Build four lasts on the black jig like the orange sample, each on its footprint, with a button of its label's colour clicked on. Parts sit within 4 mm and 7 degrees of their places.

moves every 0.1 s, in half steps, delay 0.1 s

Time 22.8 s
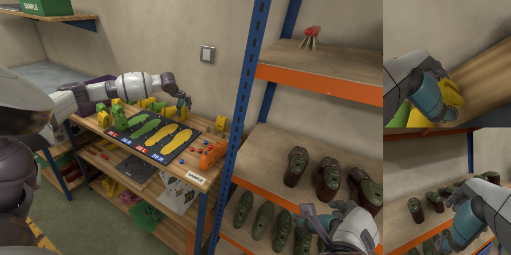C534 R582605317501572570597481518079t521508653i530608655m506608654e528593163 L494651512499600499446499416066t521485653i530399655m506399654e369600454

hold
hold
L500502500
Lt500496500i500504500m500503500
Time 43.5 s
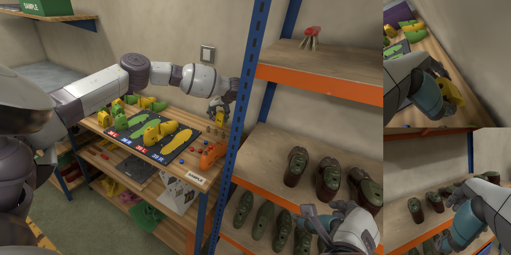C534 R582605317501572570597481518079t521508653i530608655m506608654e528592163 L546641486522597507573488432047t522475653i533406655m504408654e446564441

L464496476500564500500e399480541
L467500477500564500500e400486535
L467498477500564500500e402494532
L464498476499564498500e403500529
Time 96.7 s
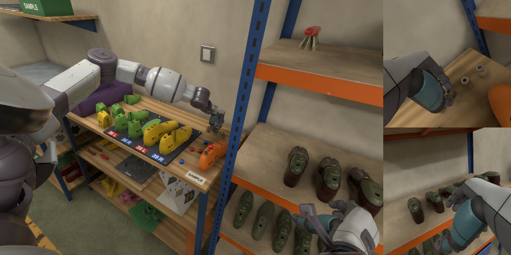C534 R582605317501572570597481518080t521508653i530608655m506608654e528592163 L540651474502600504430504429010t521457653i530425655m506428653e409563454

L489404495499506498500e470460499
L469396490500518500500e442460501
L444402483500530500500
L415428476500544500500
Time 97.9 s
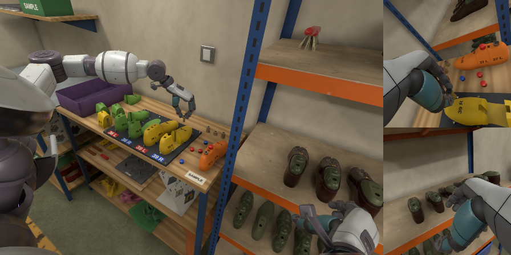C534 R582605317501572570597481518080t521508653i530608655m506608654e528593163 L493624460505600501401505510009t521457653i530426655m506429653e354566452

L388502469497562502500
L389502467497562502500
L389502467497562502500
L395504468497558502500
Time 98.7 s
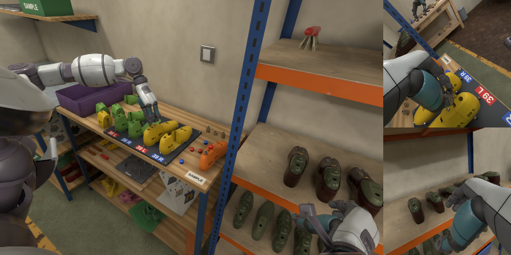C534 R582605317501572570597481518080t521508653i530608655m506608654e528592163 L454625448504600497434505575010t522457653i530426655m506429653e331576443

L496510498
hold
hold
hold
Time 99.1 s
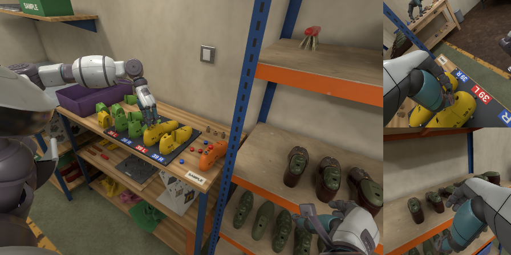C534 R582605317501572570597481518080t521508653i530608655m506608654e528593163 L453627448503600496435505576010t522458653i530426655m506429653e330577443

L500504500500500503500
L500510500501500504500
L500512500
L500512500
L500510500
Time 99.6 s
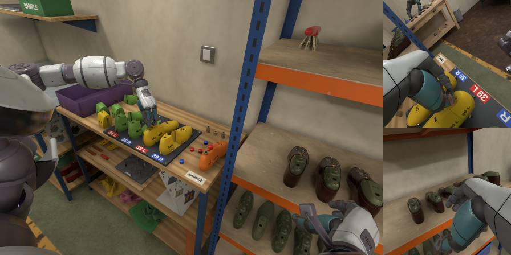C534 R582605317501572570597481518080t521508653i530608655m506608654e528593163 L453629448501600497435503576010t522458653i530426655m506429653e331577443

L500510500
L500510500
L500512500
L500512500
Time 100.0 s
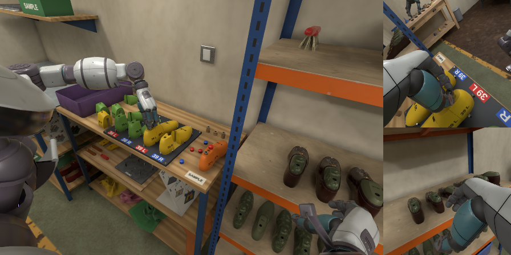C534 R582605317501572570597481518080t521508653i530608655m506608654e528593163 L453631448501600497435503576010t522458653i530426655m506429653e331577443

L500512500
L500510500
L500510500
hold
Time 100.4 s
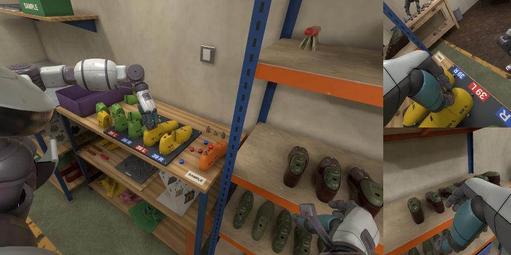C534 R582605317501572570597481518080t521508653i530608655m506608654e528593163 L453634448501600496435503576010t522458653i530426655m506429653e331577443

hold
hold
hold
hold
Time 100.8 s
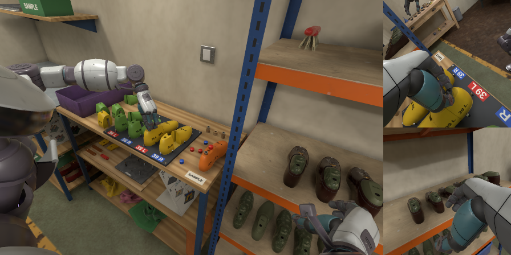C534 R582605317501572570597481518080t521508653i530608655m506608654e528593163 L453634448501600497435503576010t522458653i530426655m506429653e331577443

hold
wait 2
L498500501t501494498i500506498
L498498501t500499500i500501500
Lt500501500i500499500m500499500
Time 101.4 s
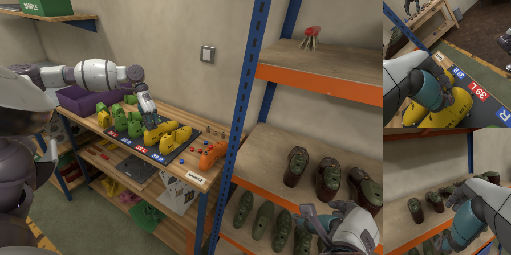C534 R582605317501572570597481518080t521508653i530608655m506608654e528593163 L453634448501600497435503576010t522458653i530425655m506429653e331577443

L500500500
Lt500501500i500499500m500498500
L500500500m500498500
L500496500t501504500i500496500m500496500
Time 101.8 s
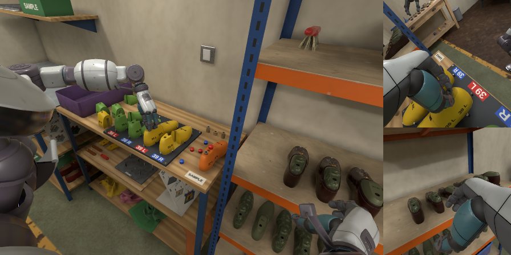C534 R582605317501572570597481518080t521508653i530608655m506608654e528593163 L453634448501600497435503576013t522459653i530423655m506428653e331577443

L500492500t500501500i500499500m500498501
L497476502500502500500t500504500i500497500m500495501
L487462506500506500500t499501500i500500499m500497501
L465466520501518502500t499504500i500497499m500494500
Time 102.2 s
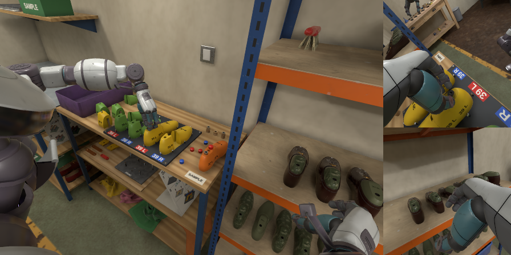C534 R582605317501572570597481518080t521508653i530608655m506608654e528593163 L453632448501600497435503576019t522462653i530421655m506424654e331577443

L440484532502530503500t500501500i500500499m500498500
L424498541503536505500t500504500i500497500m500496500
L421502543505538504500t500502500i500499500m500498500
L421500543504540502500t500505500i500495500m500495500
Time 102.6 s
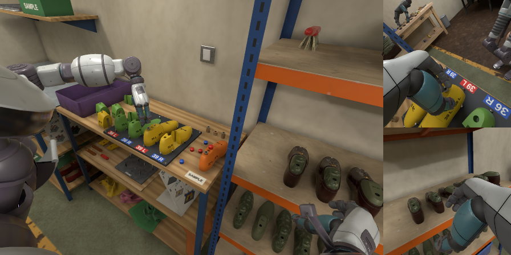C534 R582605317501572570597481518080t521508653i530608655m506608654e528592163 L442627454500600498449501586025t521465653i530419654m506419654e329577442

L421500543504540502500t500501500i500498500m500499500
L422500542505540504500t500504500i500496500m500496500
L421502543507540503500t500501500i500499500m500499500
L419502542507540503500t500505500i500496500m500495500
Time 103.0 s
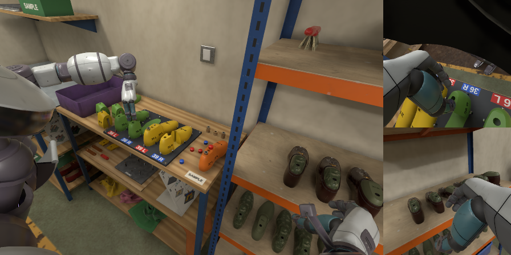C534 R582605317501572570597481518080t521508653i530608655m506608654e528592163 L426627463500600501475499597033t521468653i530416654m506416654e326578440

L418502543505540504500t500502500i500499500m500499500
L419502542505540504500t500504500i500496500m500496500
L424502541507538503500t500501500i500498500m500499500e486510490
L445502529504526502500t500504500i500495500m500496500
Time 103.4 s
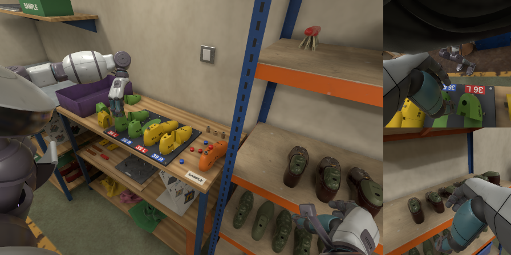C534 R582605317501572570597481518080t521508653i530608655m506608654e528592163 L410627471500600505503495600039t521472653i530412654m506412654e322579438

L468500517504516502500t500507500i500493500m500493500
L484498511502510503500t500509500i500491500m500491500
L484500509501508502500e494490499
Re499492498 L484502509501508502500e495482496
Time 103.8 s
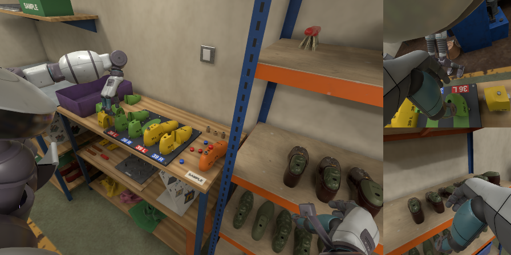C534 R582605317501572570597481518080t521508653i530608655m506608654e528593163 L402627476501600507517493598054t521479653i530404654m506404654e320580437

L484500509503508500500e494480495
Re501496502 L484502509503508500500e495482496
L484498509502508499500e495484493
L481502508500508500500e494484495
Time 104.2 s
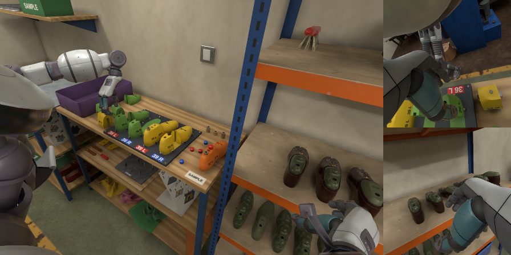C534 R582605317501572570597481518080t521508653i530608655m506608654e528591163 L399627478502600508522492597060t521482653i530401654m506401654e319576436

Re500506500 L481496511502508499500t501501500m500499500e492480496
L476498514503512500500t501503500i500497500m500497500e493476493
L470500516503516500500e491474491
L467496518503516500500e491470491
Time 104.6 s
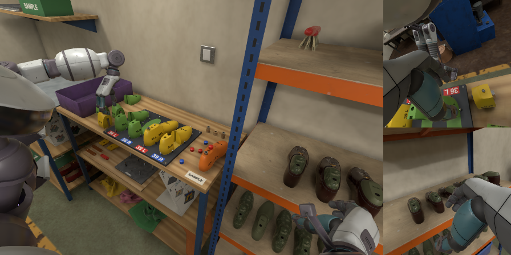C534 R582606317501572569597481518080t521508653i530608655m506608654e528592163 L394628480502600508528492596062t521483653i530400654m506400654e318573435

L467500518503516500500e491474491
L459502521502520499500t500503500i499498500m500498500e486476488
L446510528503526498500
L445520529504526499500m500498500
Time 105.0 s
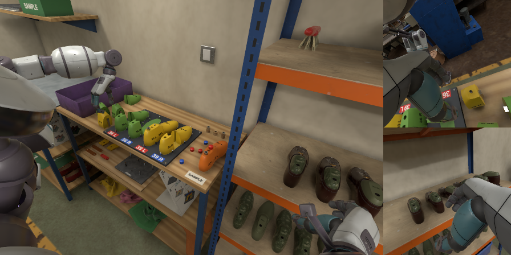C534 R582605317501572570597481518080t521508653i530608655m506608654e528593163 L387628484504600509540490591067t522485653i530398654m506398654e316567433

L463530521503518500500t500502500i500499500
L484530509t500501500
L497520502
hold
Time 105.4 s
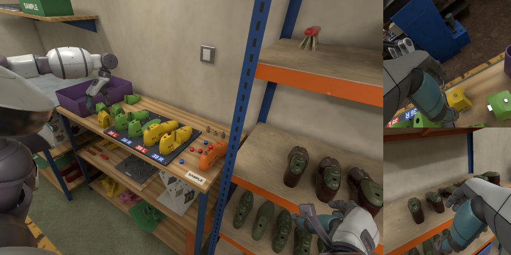C534 R582605317501572570597481518080t521508653i530608655m506608654e528592163 L379633488506599509552489585071t521488653i529396654m506396654e313565431

hold
hold
L500516500
L500536500
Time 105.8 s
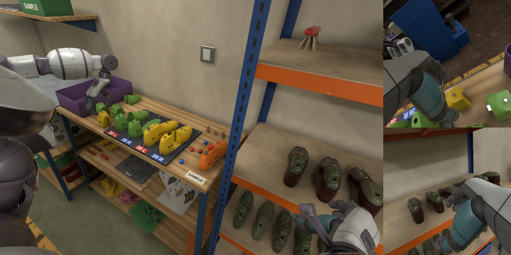C534 R582605317501572570597481518080t521508653i530608655m506608654e528592163 L379634488506599510552489585071t521488653i530396654m506396654e313565431

L500562500
L500576500t500499500i500501500
L500572500m500501500
L500558500
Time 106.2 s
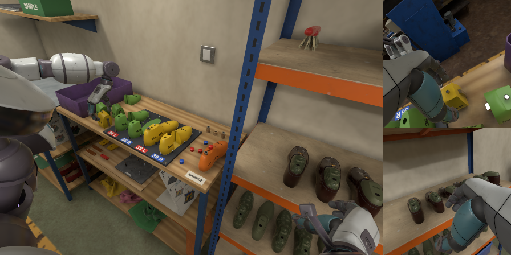C534 R582605317501572570597481518080t521508653i530608655m506608654e528592163 L379644488505599509551489585071t521488653i530396654m506396654e314566432

L500538500t500495500i500504500m500502500
L499522498t500499500i500501500m500501500
hold
hold
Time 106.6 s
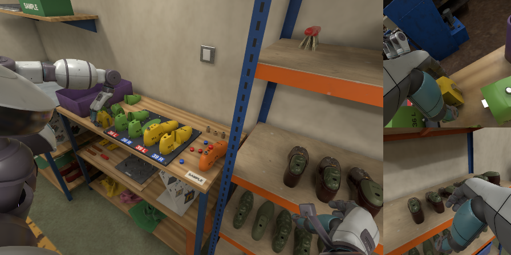C534 R582605317501572570597481518080t521508653i530608655m506608654e528592163 L379654488506599509551489585066t522485653i529399654m506398654e316567433

hold
Lt500497500i500504500m500503500
Lt500496500i500505500m500505500
Lt500496500i500505500m500505500
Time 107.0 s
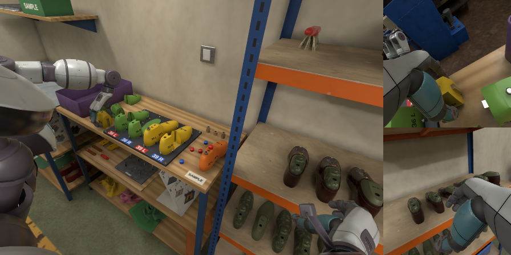C534 R582605317501572570597481518080t521508653i530608655m506608654e528592163 L379654488506599510551489585064t522485653i529401654m506399654e315567433

Lt500496500i500505500m500505500
Lt500501500m500499500
Lt500491499i500505500m500503499
Lt502469494i500517497m500510498
Lt504450486i500530493m500517496
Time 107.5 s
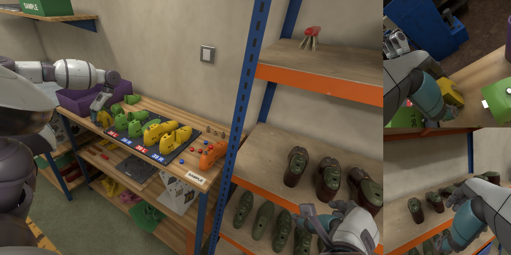C534 R582605317501572570597481518080t521508653i530608655m506608654e528592163 L379654488506599510551489585057t521481653i529405654m506403654e315567433

Lt505446482i500534490m500519495
Lt506445480i500537489m501521494
Lt506445480m501522494
hold
hold
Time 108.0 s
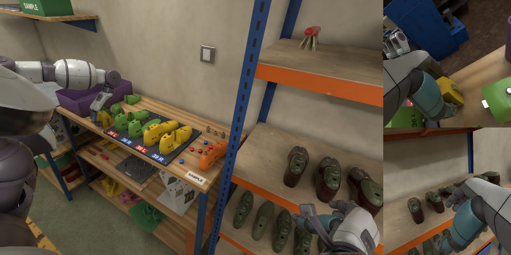C534 R582605317501572570597481518080t521508653i530608655m506608654e528592163 L379654488506599509551489585055t522479653i531406654m507403654e316567433

L500480500
L500452500
L502416499e488492489
L505396497500498497500e489496491
L514406492499494498500
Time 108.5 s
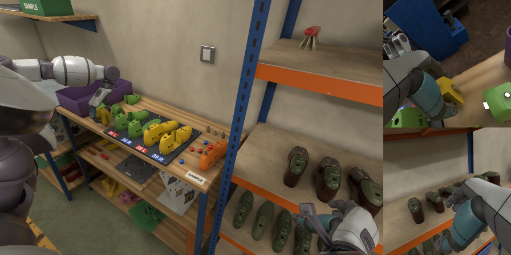C534 R582605317501572569597481518080t521508653i530608655m506608654e528593163 L379645488506599510551489585055t522479653i531406654m507403654e314566432

L522428490500490500500
L528446488500490500500
L532446487500488500500e510496508
L560452475500474500500e521502517
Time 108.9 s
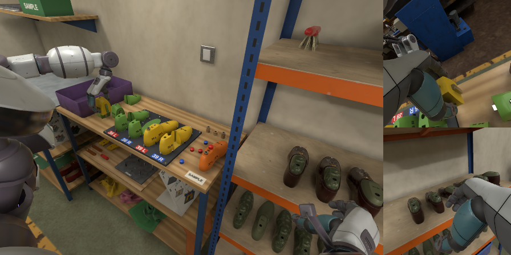C534 R582605317501572570597481518080t521508653i530608655m506608654e528593163 L383629486506599510547488588055t522479653i531406654m507403654e314565431

L595462458498460501500
L618478449498452501500
L624492447499448498500
L626500446499446498500
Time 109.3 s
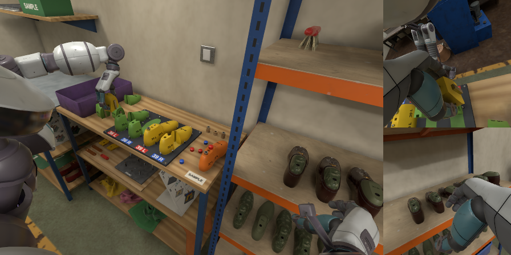C534 R582605317501572569597481518080t521508653i530608655m506608654e528593163 L400621479502599512524488596055t522479653i531406654m507403654e320568436

L625500445499446498500
L625500445499448498500
L625500445499448496500
L626500446499448496500
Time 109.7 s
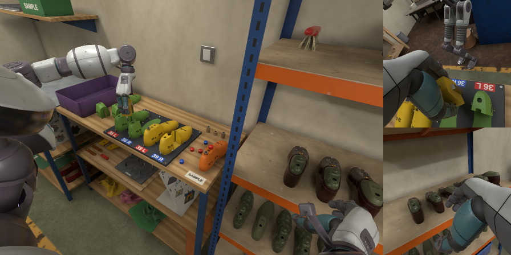C534 R582605317501572569597481518080t521508653i530608655m506608654e528593163 L424621468497599512487488598055t522479653i531406655m507403654e329576442

L624498447499448498500
L626500446499448498500
L626500446500446497500e558528523
L626500446499446496500t507446480
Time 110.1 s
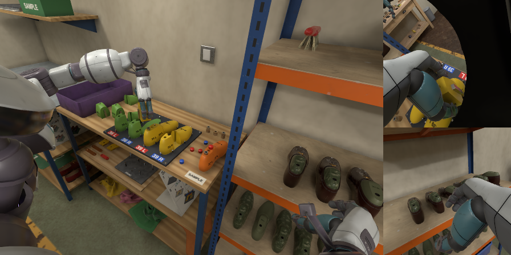C534 R582605317501572569597481518080t521508653i530608655m506608654e528593163 L450621457492599510453487587055t522479653i531406654m507403654e341584448

L624498447499448496500
L615508451500452497500
L599516457500458497500
L565528471500472497500
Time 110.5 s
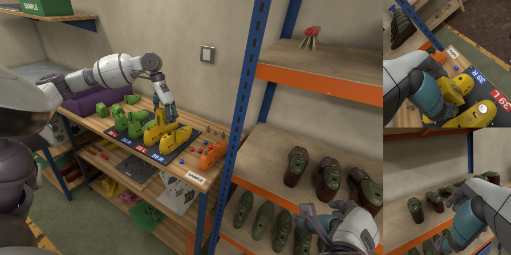C534 R582605317501572569597481518080t521508653i530608655m506608654e528593163 L474621446489599507425487565055t523479653i531406655m507403654e355590452

L532534487
L508526497500496497500
hold
hold
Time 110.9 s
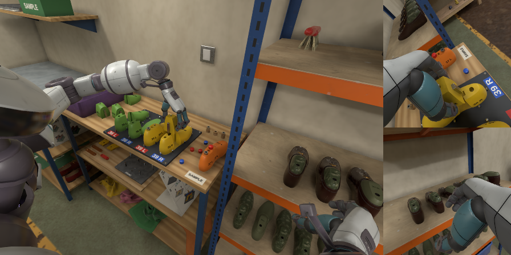C534 R582605317501572569597481518080t521508653i530608655m506608654e528593163 L483627442488599505417487554055t523479653i531406655m507403654e360594453

hold
hold
hold
L500500500502502499500
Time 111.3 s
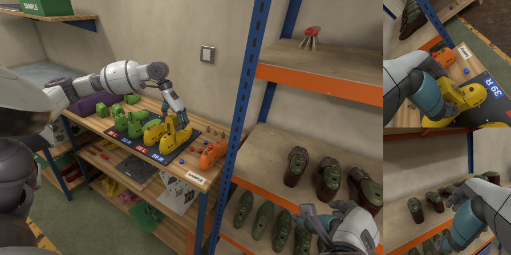C534 R582605317501572570597481518080t521508653i530608655m506608654e528593163 L483627442489599505417488554055t523479653i531406655m507403654e359593453

L498504501500504497500
L498508501
L500510503500504500500
L500510500
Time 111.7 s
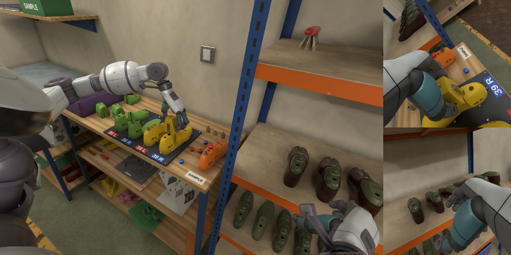C534 R582605317501572570597481518080t521508653i530608655m506608654e528593163 L483628442490599506418489556055t523479653i531406655m507403654e359594453

L500510500
L500510500
L500508500
L499508498
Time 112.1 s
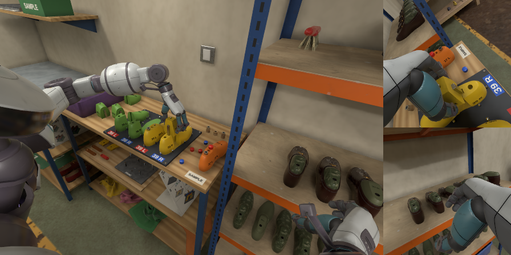C534 R582605317501572570597481518080t521508653i530608655m506608654e528593163 L483630443490599506418488557055t523479653i531406655m507403654e359594453

L499508498
L500510500
L500510500
L500508500
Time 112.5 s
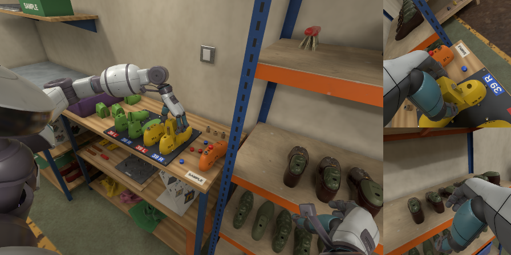C534 R582605317501572570597481518080t521508653i530608655m506608654e528593163 L483633443490599506418488557055t523479653i531406655m507403654e358595452

hold
hold
hold
L500512500e494496499
L500528500e494496499
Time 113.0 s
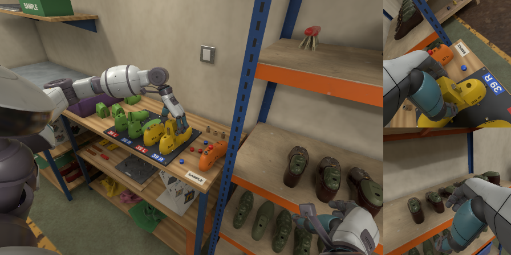C534 R582605317501572570597481518080t521508653i530608655m506608654e528593163 L483633443490599506418488557055t523479653i531406655m507403654e358595452

L500538500
L500538500500498500500
L501536502
L500536500
